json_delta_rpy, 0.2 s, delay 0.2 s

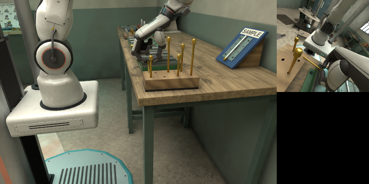R 407 73 869, 0 -1 -100, -99 12 0, 0, tips 25 53 155, 26 82 156, 9 62 105, -14 57 93, -30 56 84. Base. Camera 244 -710 1118, 13 89 -43, 99 -16 -2

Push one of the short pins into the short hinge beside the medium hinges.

{"arm": {"position": {"x": -1.7, "y": -4.7, "z": 17.0}, "thumb": {"thumb_x": 0.0, "thumb_y": 0.3, "thumb_z": 2.5}, "index": {"index_x": 0.3, "index_y": 0.3, "index_z": 2.1}, "middle": {"middle_x": 0.1, "middle_y": 0.9, "middle_z": 4.6}, "ring": {"ring_x": 0.1, "ring_y": 0.5, "ring_z": 4.0}, "little": {"little_x": -0.2, "little_y": -1.1, "little_z": 4.4}}}
